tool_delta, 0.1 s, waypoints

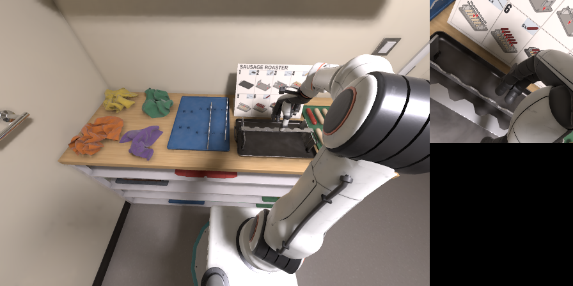R 327 556 541, -6 96 -27, 2 27 96, 74, tips 22 21 177, 34 118 179, 9 114 178, -14 57 93, -31 55 85. Base. Head 3 53. Camera 1535, 0 80 60, 100 0 0

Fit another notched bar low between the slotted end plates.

R500504500512499500476t500511500i500486500m500483500r500500500l500500500 B500500500
